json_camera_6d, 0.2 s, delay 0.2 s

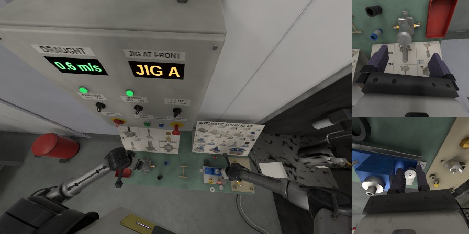R 333 378 803, 0 43 90, 95 -27 13, 27. L -239 251 648, 0 44 90, -95 -28 14, 94. Base. Camera 938, 0 -44 -90
{"right": {"position": [0.333, 0.378, 0.803], "rotation": [-0.305, -0.859, 0.412, 0.953, -0.274, 0.132], "gripper": 0.027}, "left": {"position": [-0.239, 0.251, 0.648], "rotation": [-0.317, 0.854, -0.413, -0.948, -0.284, 0.141], "gripper": 0.094}, "base": [0.000, 0.000, 0.000]}

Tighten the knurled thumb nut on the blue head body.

{"right": {"position": [0.333, 0.379, 0.803], "rotation": [-0.312, -0.853, 0.418, 0.950, -0.280, 0.138], "gripper": 0.012}, "left": {"position": [-0.239, 0.252, 0.648], "rotation": [-0.317, 0.854, -0.413, -0.948, -0.284, 0.141], "gripper": 0.094}, "base": [0.000, 0.000, 0.000]}
